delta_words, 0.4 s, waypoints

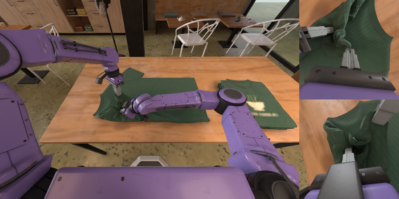R -156 519 285, -66 72 22, 31 -1 95, 0. L -188 464 382, 0 98 -19, -74 13 66, 2. Base. Head 0 54. Camera 542, 0 81 58, 100 0 0

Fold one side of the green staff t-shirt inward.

R down 7 near 1 tipnear 1 tipright 1 open 1 L left 2 up 3 away 7 tipaway 0 close 1 B500500500
